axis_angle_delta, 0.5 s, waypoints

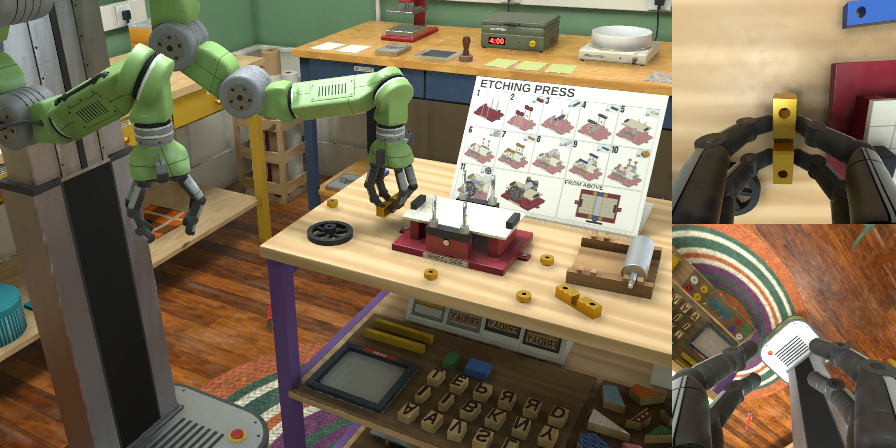R 343 -193 196, 0 0 -100, -65 -76 0, 48, tips 18 -32 146, 18 32 147, -18 32 146, -18 -32 147. L 481 337 53, 0 0 -100, 100 -8 0, 13, tips 19 14 146, 18 -15 146, -18 -15 146, -18 14 146. Base. Camera 1160 -975 715, -48 76 -43, 86 52 -4

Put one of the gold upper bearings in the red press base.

right position: 0.0 0.0 0.0; rotation: -0.57 -0.82 -0.04 0.1; gripper: 4.8; thumb: 0.0 -0.1 0.0; index: 0.0 0.0 0.0; middle: 0.0 0.0 0.0; ring: 0.0 0.0 0.0
left position: 3.9 0.4 9.1; rotation: -0.01 0.01 -1.00 27.3; gripper: 0.0; thumb: -0.1 -3.4 -2.1; index: 0.0 4.6 -3.3; middle: 0.0 4.5 -3.2; ring: 0.0 -4.4 -3.2
base: 0.0 0.0 0.0
